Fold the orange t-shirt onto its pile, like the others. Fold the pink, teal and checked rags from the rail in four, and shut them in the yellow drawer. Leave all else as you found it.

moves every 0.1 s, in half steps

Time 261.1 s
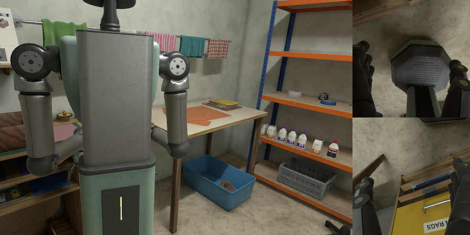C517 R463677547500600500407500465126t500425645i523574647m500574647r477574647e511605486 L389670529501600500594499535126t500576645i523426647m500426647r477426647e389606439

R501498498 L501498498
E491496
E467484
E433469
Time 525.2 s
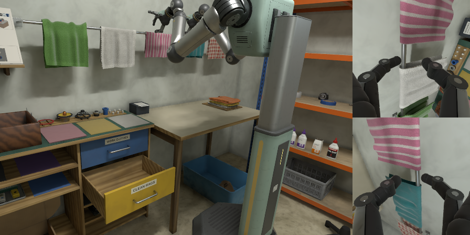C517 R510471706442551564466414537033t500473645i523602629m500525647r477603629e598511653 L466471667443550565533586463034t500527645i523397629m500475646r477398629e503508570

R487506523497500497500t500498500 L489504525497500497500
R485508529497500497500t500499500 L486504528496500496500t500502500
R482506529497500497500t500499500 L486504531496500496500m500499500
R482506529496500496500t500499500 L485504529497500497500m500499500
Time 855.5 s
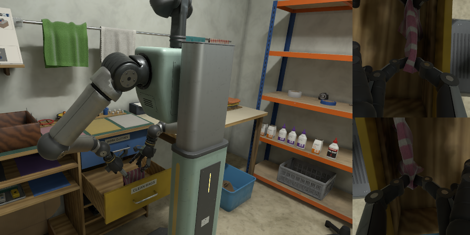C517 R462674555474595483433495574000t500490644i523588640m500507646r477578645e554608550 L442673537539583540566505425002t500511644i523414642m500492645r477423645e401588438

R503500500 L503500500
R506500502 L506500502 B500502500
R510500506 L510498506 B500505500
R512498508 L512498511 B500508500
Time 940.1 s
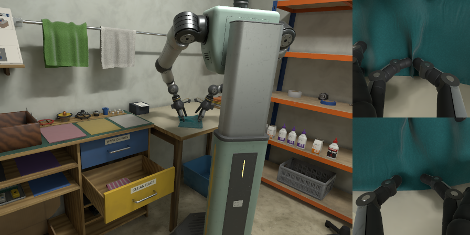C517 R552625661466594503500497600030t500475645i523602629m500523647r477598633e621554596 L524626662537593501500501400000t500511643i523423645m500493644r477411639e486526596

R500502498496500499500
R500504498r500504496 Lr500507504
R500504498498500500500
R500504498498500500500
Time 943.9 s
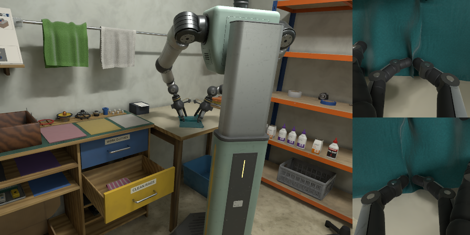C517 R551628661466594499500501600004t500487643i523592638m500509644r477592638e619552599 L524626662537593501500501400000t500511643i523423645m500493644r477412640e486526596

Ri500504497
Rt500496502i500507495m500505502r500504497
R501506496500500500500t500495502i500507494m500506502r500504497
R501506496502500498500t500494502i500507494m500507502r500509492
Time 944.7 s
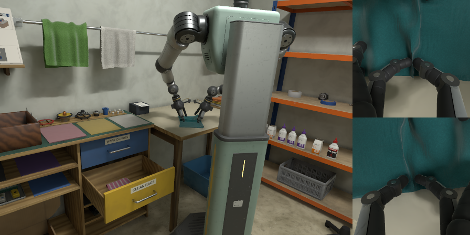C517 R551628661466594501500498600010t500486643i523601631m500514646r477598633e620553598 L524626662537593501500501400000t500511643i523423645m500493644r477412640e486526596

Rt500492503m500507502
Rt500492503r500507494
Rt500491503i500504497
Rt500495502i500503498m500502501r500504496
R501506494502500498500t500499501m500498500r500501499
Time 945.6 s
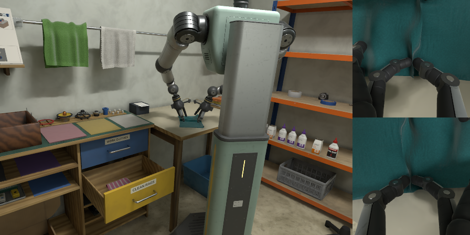C517 R551628660466594504500496600000t500489643i523597634m500507643r477597634e621554596 L524626662537593501500502400000t500511643i523423645m500493644r477412640e486526596

R502504498504500499500t500509497i500494505r500493505
Ri500493504m500488495r500493504
Rr500493504
R502506498502500498500i500498502r500493504
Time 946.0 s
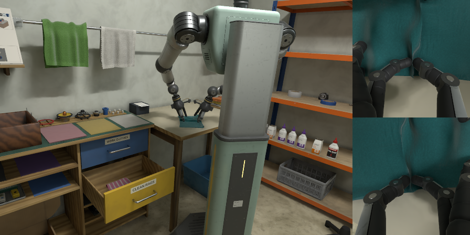C517 R551627660466594505500494600000t500490643i523587641m500507644r477588640e622554595 L524626662537593501500501400000t500511643i523423645m500493644r477412640e486526596

Rr500493504
Rr500493504
Ri500501499r500493503
Ri500498501
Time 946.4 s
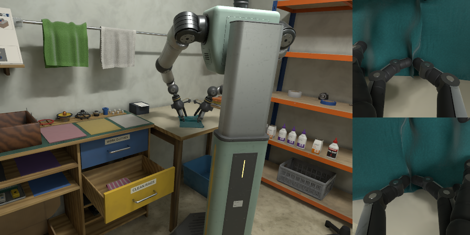C517 R551627660466594506499493600000t500490643i523588640m500507644r477581644e622555595 L524626662537593501500501400000t500511643i523423645m500493644r477412640e486526596

Ri500497502
Ri500496502
R504504499500502500500 L502500492
R504502499498502500500 L500498490498500502500
R504498499496500501500t500509496i500497501m500487494 L500494490
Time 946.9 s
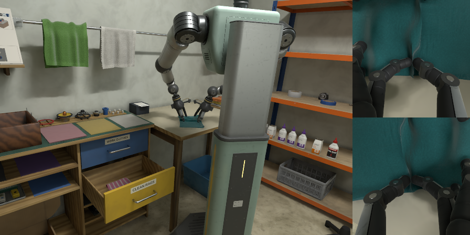C517 R551627661466594506500494600000t500490643i523584643m500507644r477578645e622555595 L524625662537593501500501400000t500511643i523423645m500493644r477412640e485526595

R505496497494500501500 L500494490498500502500r500507504
R505494497494502499500m500488495r500501500 L500492492498500502500t500491497i500499500r500505503
R504494499t500505498i500507496m500493497r500507497 L502494492t500495498i500491496m500507497r500497498
R502494498t500498501i500514492m500502501r500518490 L501494494t500502501i500482490m500497501r500487492
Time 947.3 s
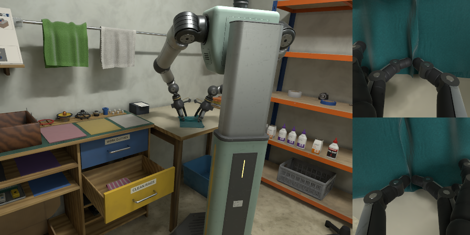C517 R552627661467594503501497600000t500490643i523582643m500507644r477580644e621554596 L523625661536593501500501400000t500511643i523420644m500493644r477416643e483526594

Rt500493502i500517489m500508503r500517489 L501494494t500506501m500492502r500487491
R500494498i500513491m500508503r500513491 Lt500506502i500487491m500491503r500488491
Rt500492501i500509492m500509502r500510492 L501494496t500507501i500489492m500491502r500492493
R502496500t500497500m500503500 L501494496t500503501m500496501r500491492
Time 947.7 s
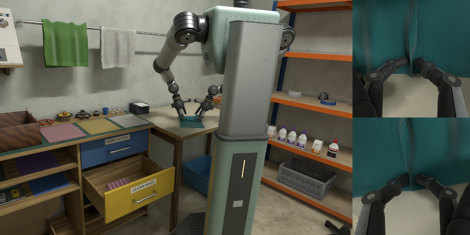C517 R552626661467594503501498600014t500484645i523600631m500515647r477599632e621554596 L523624660536593500500500400014t500516645i523402633m500485647r477404635e483526594

Rt500496500m500504500 L499496496t500505500m500495500
R502498500t500496500i500504496m500504500 L499498494t500504500r500496496
Ri500504496 Lr500496496
Rm500502500
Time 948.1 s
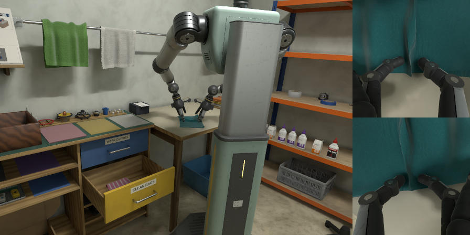C517 R552626661467594503501498600022t500479645i523599633m500519647r477603629e621554597 L523624660536593500500500400022t500521645i523398629m500481647r477401632e482526594

Lr500496496
R500498498t500498500m500502500 Lt500502500m500498500
Rt500497500i500504496 Lt500503500
R500498500498500502500t500498500 L501498494t500502500m500498500
R502498500t500496500m500503500 L501498494498500502500t500504500m500496500
Rt500498500i500504496m500502500 L499498494t500502500m500498500
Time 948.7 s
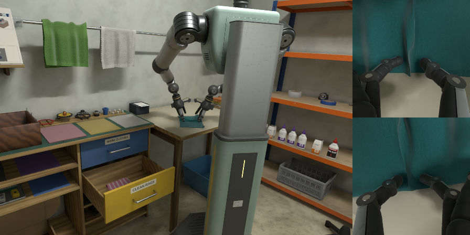C517 R552626661466594502501499600028t500476645i523598633m500522647r477603629e621553597 L523624659535594500500500400029t500524645i523398629m500478647r477401632e482526594

R502498498t500496500m500505500 Lt500505500m500495500
R502498500498500500500t500499500m500502500 L499498494t500502500m500498500
Rt500496500m500504500 L501498494498500500500t500505500m500496500
Rt500496500i500506494m500504500 L501498496m500497500
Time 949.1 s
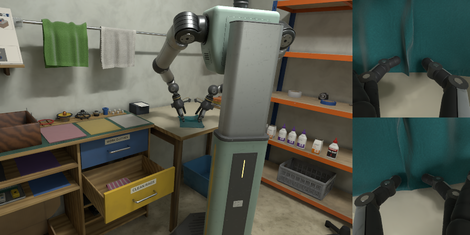C517 R552626662466594501501500600035t500473645i523598633m500526647r477603629e620553598 L523624659535594498500499400036t500527645i523398629m500474647r477401632e482526594

Lm500497500
R502500498i500504496
R500502498498500500500i500504496 L501500496
R500502498 L501502496
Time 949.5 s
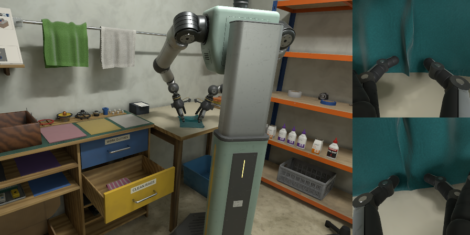C517 R552626662467594500501500600042t500470645i523598633m500529647r477603629e620552598 L523624659535594498500498400042t500530645i523398629m500471647r477401632e483526594

R500502498i500504496 L501504496498500500500
R502504498 L500502498
L502500498
hold
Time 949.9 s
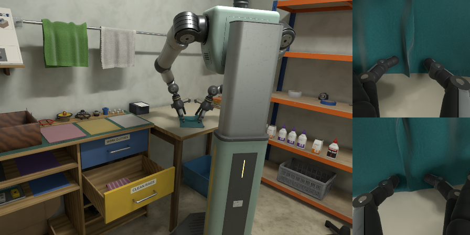C517 R552627662467594500501501600042t500470645i523598633m500529647r477603629e620552599 L523625659536593497499497400042t500530645i523398629m500471647r477401632e485526595

R501498496i500504496
hold
hold
hold
Ri500506494 L499496496
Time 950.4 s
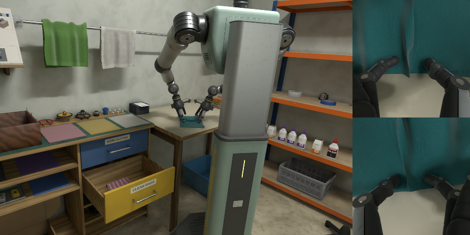C517 R552627662467594500501501600042t500470645i523598633m500529647r477603629e620552599 L523625659535593497499497400042t500530645i523398629m500471647r477401632e485526595

R498496498 L499496494
Ri500504496
R500498498i500504496
hold
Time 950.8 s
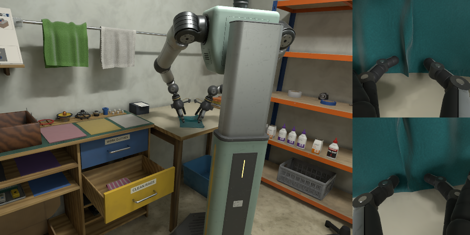C517 R552627662467594500501501600042t500470645i523598633m500529647r477603629e620552599 L523625659535593497500497400042t500530645i523398629m500471647r477401632e484526595

Ri500504496
hold
L500500498
R498502498 L503502496502500500500
R498504498i500504496 L503502496504500501500
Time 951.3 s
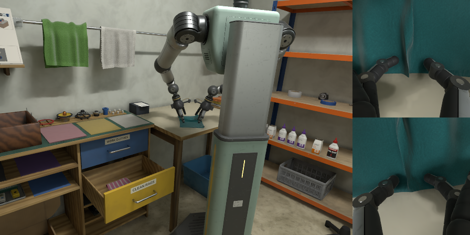C517 R552627662467594500501501600042t500470645i523598633m500529647r477603629e620552599 L523625659535593497499497400042t500530645i523398629m500471647r477401632e484526595

R498504498 L501504496
R499506496 L503504496502500500500
L503504496
Ri500504496
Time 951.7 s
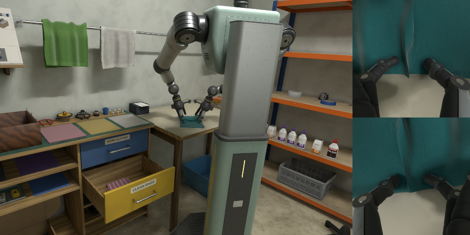C517 R552627662466594500501500600041t500470645i523598633m500529646r477603629e620552599 L523626659535594500500500400041t500531645i523398629m500472646r477401632e483527594

Rt500499500 L503504496
hold
Lm500498501
Ri500504496
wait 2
Rt500501500i500505495m500499500 Lt500498500m500500501r500496497
Rt500506499i500504496m500492499r500498502 Lt500494499i500502501m500508499r500497498
Rt500511497i500501499m500483495r500495504 Lt500488497i500505505m500517495r500501501
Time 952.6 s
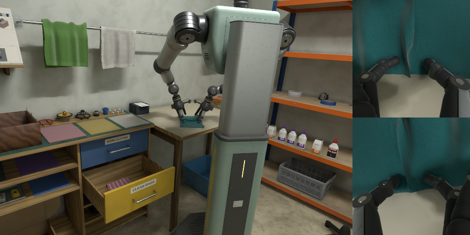C517 R551627662466594500501500600036t500471645i523597634m500525646r477602630e620552599 L523626659535594500500500400036t500529645i523399630m500475646r477399631e483527594

R501504496500500500500t500516496i500498502m500477493r500494505 Lt500484495i500506505m500523492r500506505
R502504498t500515496i500496503m500481494r500494505 Lt500485496i500506505m500519494r500508506
Rt500512497i500495503r500494505 L501502496t500489497i500506505m500511497r500508506
R500502498t500506500i500495503m500498501r500494505 L503502496t500495500i500507505m500501501r500507505
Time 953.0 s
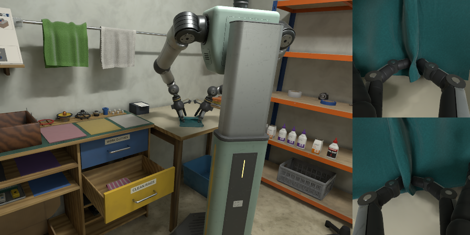C517 R551628662466594500501500600005t500484641i523593637m500506640r477596635e620552599 L523626659535594499499499400008t500518642i523405635m500492641r477405636e484527594

Rt500501502i500494504m500504504r500493505 Lt500497501i500507505m500499502r500507505
R500504498i500493504m500504503r500496503 Lt500499501m500497502
Rt500499502i500495503r500499501 Lt500500501i500504502m500497502r500504503
Ri500499500m500503502r500501499 L501506494i500501500m500497502r500502501
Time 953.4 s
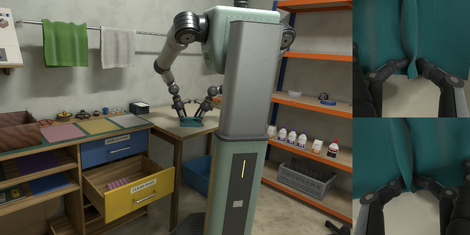C517 R551628662466594500501500600007t500486642i523585642m500511644r477591639e619552599 L523626659535594500499500400011t500517643i523413641m500489644r477407638e484527594

Rt500498502i500503498m500503502r500503497 Lt500501501i500498499m500496502r500499499
Ri500504497m500503502r500503498 Lr500497497
R501506496t500496502i500507496m500505502r500510492 Lt500503502i500495497m500495502r500496497
R501504496t500493502i500511492m500508502r500507495 L501504496t500505502i500491493m500493502r500489491
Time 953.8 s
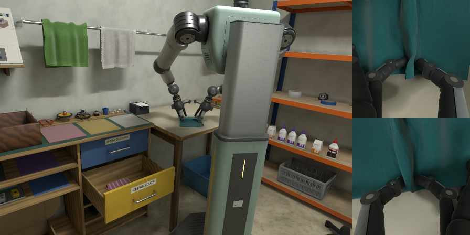C517 R551628662466594500501500600009t500486643i523591638m500513645r477594637e619552599 L523626659535594500500500400014t500517643i523408638m500485645r477407637e483527594

Rt500491502i500513490m500510502r500510492 Lt500507502i500490492m500492502r500491492
Rt500490502i500510492m500510502 Lt500507502i500492493m500492502
Rt500490502m500509502r500504496 Lt500508502i500495495m500492502
Rt500491502m500509502r500503497 Lt500508502i500497497m500492502
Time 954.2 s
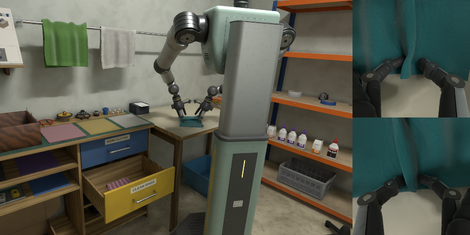C517 R551627662466594500501500600022t500479644i523602629m500519646r477600632e619552599 L523626659535594500499500400022t500521644i523399630m500481646r477403634e484527594

Rt500491502 Lt500508502m500492502r500493494
Rt500497501m500502501 L501504494t500506502m500495502
Rt500505499i500498502m500492498r500502498 Lt500502501m500499501r500496496
Rt500511497i500494505m500483495r500499501 Lt500494498i500503503m500510497r500501500
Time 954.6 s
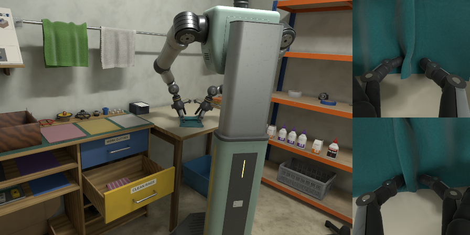C517 R551627662466594500501500600025t500477644i523603629m500520646r477599632e619552599 L523626659535594500500500400026t500523645i523398629m500479646r477398629e484527594

Rt500515495m500478491r500496504 Lt500488496i500506505m500518494r500505504
Rt500514496i500494505m500483493r500494505 Lt500485495i500506505m500521492r500506505
Rt500509498i500494505m500492498r500494505 Lt500487496i500506505m500515494r500506505
Rt500504500i500494505m500498501r500494504 Lt500492498i500506505m500506498r500506505
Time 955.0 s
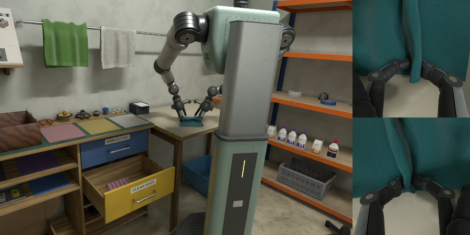C517 R551628662466594500501500600002t500487642i523595636m500506642r477593637e619552599 L523626659535594499499499400001t500513642i523404635m500495641r477404635e484527594

R502504498t500502501i500493505m500500502 L502502498t500497501i500507505m500500502r500507505
Rt500501501i500496503m500502502 L503504496t500499501i500507505m500499502
R501506496i500499500m500502502r500501500 Lm500497502r500507504
Rt500500501i500501499m500502501 Lt500500501r500506504
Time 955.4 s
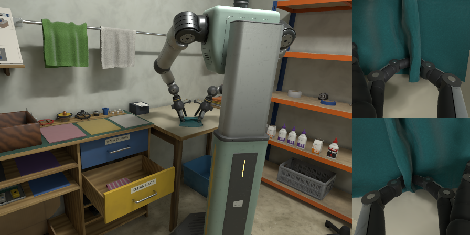C517 R551628662467594501501499600004t500487643i523590640m500508645r477590639e620552598 L523626659535594500499500400003t500513643i523411640m500492644r477408637e484527594

Rt500499501i500504497m500504501r500502498 L501504496t500502501i500497498m500496501r500501501
R500506498500500500500t500497501i500513490m500505501r500510492 L501504496500500498500t500503502i500492494m500495502r500494496
R502506498502500500500t500496502i500512491m500506502 L501506496502500498500t500504502i500492494m500494503r500490492
R503506496504500501500t500498502i500510491m500503502r500512490 L501506496504498501500t500502502i500489491m500497502
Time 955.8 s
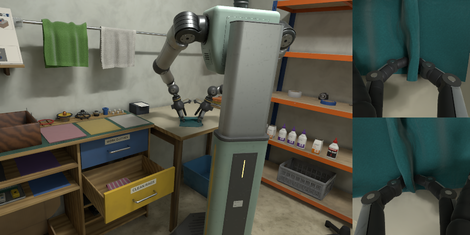C517 R551628662466594502501498600008t500486643i523599633m500512646r477596635e620552598 L523626659535593501499501400008t500513643i523404635m500488645r477401632e483527593

R503506496504500499500t500501500i500504496m500495499r500507494 L501506494504498501500t500500501i500493494m500503499r500496496
R501506496504500499500t500506498i500499500m500486495r500502498 L501506494504500501500t500494498i500500499m500512495r500503503
R502506498504500499500t500512495i500497503m500479490r500497502 L501504496506500499500t500489496i500506505m500520491r500506505
R502506498506500499500i500496503r500495504 L500504498506500499500i500506505r500506505
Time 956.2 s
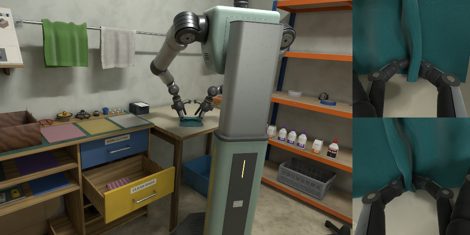C517 R551628662467594505500495600001t500488643i523595636m500506644r477594636e621554597 L523626659536593505500505400001t500511643i523403634m500493644r477403634e479529590

Rt500511496i500496503r500496503 Lt500490496i500506505r500508506
R502506498504500501500t500511496i500496503r500497502 L500506498504500501500t500489496i500507505m500516492r500505503
R502506498504500501500i500495504 L500504498504500501500i500507504
Ri500497502r500499500 Li500507504
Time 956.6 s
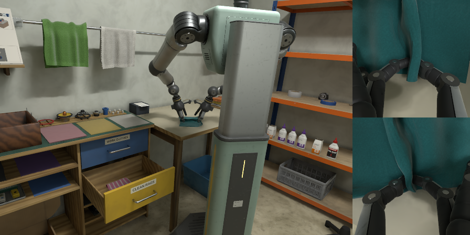C517 R551628661466594507500493600000t500489643i523591639m500507644r477588641e623555595 L523626658535593506500507400001t500511643i523410639m500492644r477413641e477530589

Rm500484492 L500506498502500500500i500507504m500517492r500498498
R502504498i500499501r500502499 Li500507504
Ri500498501 Li500506503
Ri500499501
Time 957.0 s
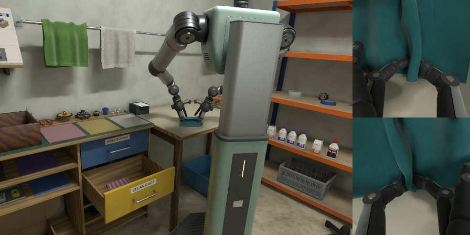C517 R551627661466594507500492600000t500489643i523587641m500507644r477587641e623555595 L523626658535593507500508400001t500511643i523419644m500492644r477416643e477530588

Li500503501
Ri500503498 Li500503501
L500504498
R502500498502500498500 L500500498
R502494498 L500494498502498500500
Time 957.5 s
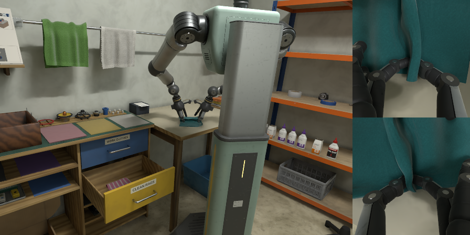C517 R551627661466594508500492600000t500489643i523587642m500507644r477588641e623555595 L523626658535593507500508400001t500511643i523422645m500492644r477416643e477530588

R502488498502498498500m500483492 L500488498504496501500
R502480498504496499500t500509497m500486494 L500482498t500491496m500515493
R500478498t500505499i500502499m500493497 L501478496504498499500t500495499m500508497r500496497
R500478498504498501500t500504499m500494498 L503478496504498499500t500497499m500506498
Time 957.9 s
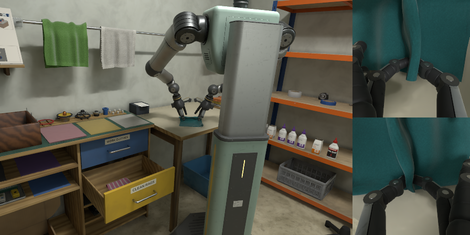C517 R552624662467594509499490599000t500489644i523587641m500507645r477588641e624555594 L524622658535593511502510401001t500511643i523423645m500492645r477416643e473530586

R500478498504496501500 L501480496504496501500
R503480496 L500478498t500496499r500495497
R500480498502498500500m500493497 L501480496502498500500m500507497
R501480496502496500500 L500480498502496500500
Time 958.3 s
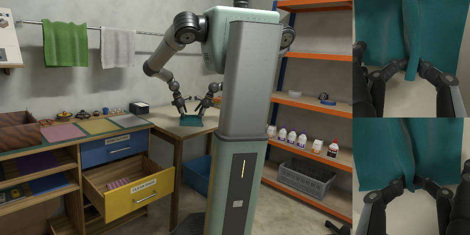C517 R552620661466594510496488599001t500489644i523588641m500507645r477588641e624556593 L523618658534593513504512401002t500511644i523423645m500492645r477414642e470530584

R501478496504496501500 L501480496502496500500
R503478496 L501478496504498499500
R503480496502498498500 L501480494504498499500m500508497
R501482496502496498500 L501480494502498500500
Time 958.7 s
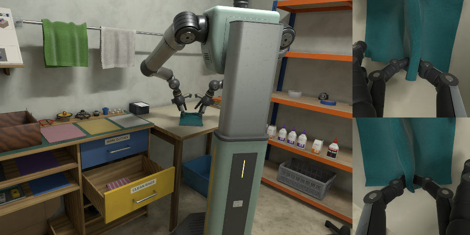C517 R552615661467594512494485599001t500489644i523588640m500507645r477588641e624556593 L523614658534592516507515401001t500511644i523423645m500492645r477413641e467530581

R501482496502496500500 L501482496502498500500
R503482496502498500500 L501484496502498500500t500495498
R503486496502498500500 L501486496502498500500
R503490496 L501488496
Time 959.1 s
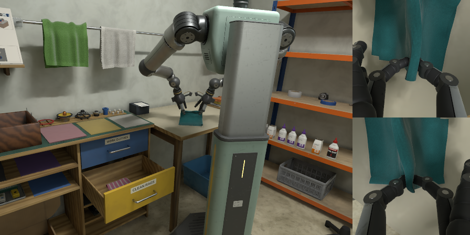C517 R552612661466593512492484598001t500489644i523588640m500507645r477588641e624556593 L523611658534592518508516402001t500511644i523423645m500492645r477413641e465529580

hold
R500498498 L500498498
hold
hold
hold
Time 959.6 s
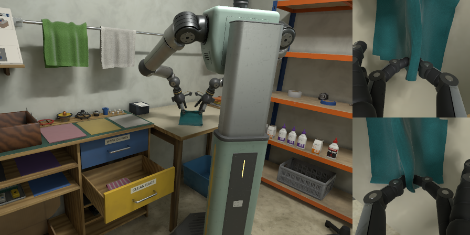C517 R552612660466593512492484598001t500489644i523588640m500507645r477588641e623556593 L523610657534592518508516402001t500511644i523423645m500492645r477413641e464529580

hold
hold
L502498500
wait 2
R502496498502500500500
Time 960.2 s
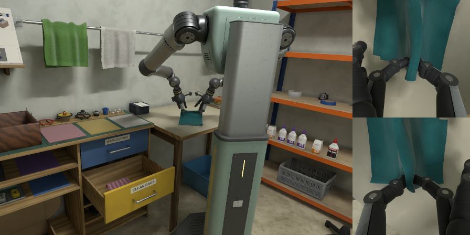C517 R552612661466593512492484598001t500489644i523588640m500507645r477588641e623556593 L523610658534592518508516402001t500511644i523423645m500492645r477413641e465529580

R501488496504500501500 L501488496504498501500
R501480494508500502500 L501478496508498502500
R501470494512498502500 L499470494512500501500
R501464494514498503500 L499464494514500501500
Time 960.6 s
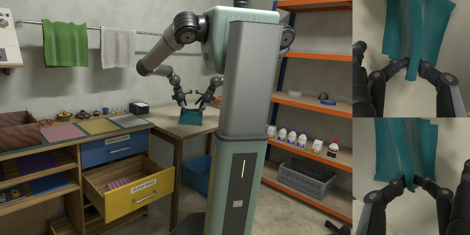C517 R552607660464592518491477597001t500489644i523588640m500507645r477588641e625557591 L523606657533591524509523403001t500511644i523423645m500492646r477413641e462529577

R499460494516498503500 L500462492514498501500
R502464492514498501500 L502464492514498501500
R503468495514500501500 L502468492516498501500
R503472495516500503500 L504472493516498501500
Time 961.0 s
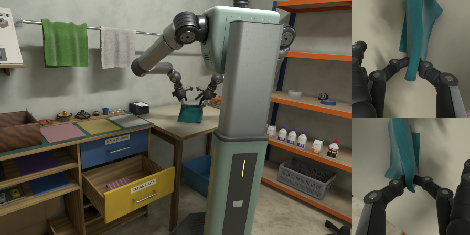C517 R551600659463589528491467594001t500489644i523588640m500507645r477588641e629559587 L523598656532588535510534406001t500511644i523423645m500492646r477413641e456529571

R504476493516498503500 L504478491514500503500
R506480491514498503500 L504480491514500503500
R504486491510498502500 L506486491510498500500
R504490491506498501500 L504490491506498499500e490496490
